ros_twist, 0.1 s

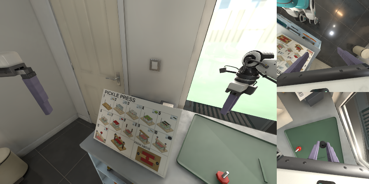R 556 -437 193, 0 0 -100, 51 -86 0, 30. L 360 356 331, 0 0 -100, -29 96 0, 128. Base. Camera 160 2 528, 86 3 -51, 3 -100 0

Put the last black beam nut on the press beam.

right_twist: {linear: {x: 0.000, y: 0.000, z: 0.000}, angular: {x: 0.00, y: 0.00, z: 0.00}}
right_gripper: {position: 0.024}
left_twist: {linear: {x: -0.005, y: 0.005, z: -0.001}, angular: {x: 0.00, y: 0.00, z: 0.00}}
left_gripper: {position: 0.128}
cmd_vel: {linear: {x: 0.000, y: 0.000}, angular: {z: 0.51}}
